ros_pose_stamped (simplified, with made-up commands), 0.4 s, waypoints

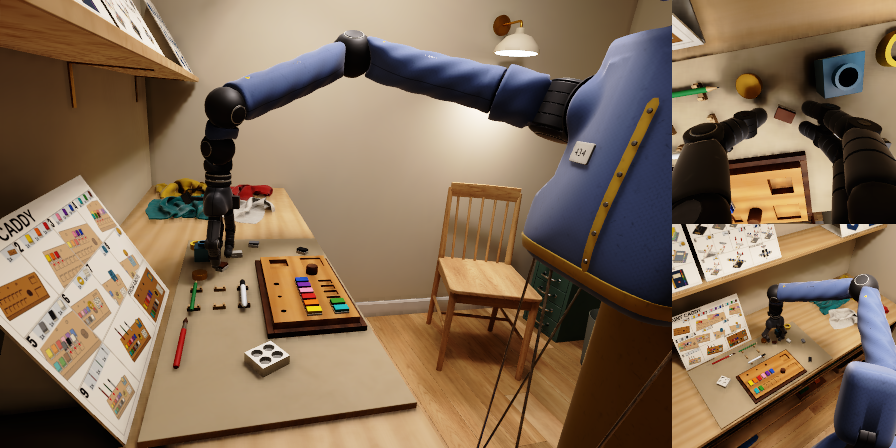R 885 -288 854, 0 0 -100, -9 -100 0, 43, tips 0 -34 177, 15 32 178, -15 32 178. Base. Camera 740 645 1237, -15 -94 -30, -99 13 8
pose: {position: {x: 0.8854, y: -0.2883, z: 0.8543}, orientation: {x: -0.999, y: 0.043, z: 0.000, w: 0.001}}
gripper: {position: 0.0432}
thumb: {thumb_x: 0.0000, thumb_y: -0.0337, thumb_z: 0.1766}
index: {index_x: 0.0152, index_y: 0.0321, index_z: 0.1783}
middle: {middle_x: -0.0152, middle_y: 0.0318, middle_z: 0.1785}
base: {forward: 0.0000, left: 0.0000, turn_left: 0.000}

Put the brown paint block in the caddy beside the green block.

pose: {position: {x: 0.8855, y: -0.2886, z: 0.8384}, orientation: {x: -0.999, y: 0.047, z: -0.002, w: 0.000}}
gripper: {position: 0.0438}
thumb: {thumb_x: 0.0000, thumb_y: -0.0345, thumb_z: 0.1773}
index: {index_x: 0.0152, index_y: 0.0319, index_z: 0.1782}
middle: {middle_x: -0.0152, middle_y: 0.0319, middle_z: 0.1784}
